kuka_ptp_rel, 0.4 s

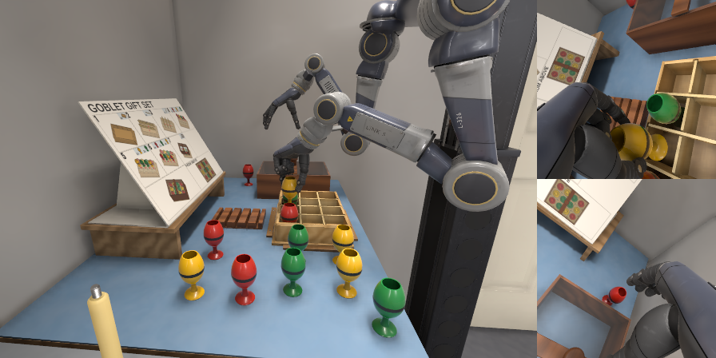R joints 28 12 -5 132 15 -108 -13, 383 -277 253, 0 0 -100, 100 0 0, 96, tips 15 -12 123, 21 106 124, 4 106 125, -13 107 122, -28 104 102. L joints -9 -10 -21 120 1 -73 -20, 346 31 129, 10 10 -99, -71 71 0, 27, tips 15 -18 124, 15 -73 126, 7 -45 62, -10 -42 56, -22 -42 51. Torso joints 684. Base. Camera 340 719 364, 9 -95 -30, -100 -9 -1

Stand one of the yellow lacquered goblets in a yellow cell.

L: PTP_REL {A1 0.00, A2 -3.20, A3 1.06, A4 -6.70, A5 -0.23, A6 9.38, A7 -1.78}
L: GRIP(11.8)
L: SET_thumb({thumb_x -0.2, thumb_y 4.2, thumb_z 0.8})
L: SET_index({index_x -0.2, index_y -5.4, index_z 1.2})
L: SET_middle({middle_x 0.0, middle_y 0.2, middle_z 1.5})
L: SET_ring({ring_x 0.2, ring_y -1.1, ring_z 0.2})
L: SET_little({little_x 0.3, little_y 0.2, little_z 1.2})
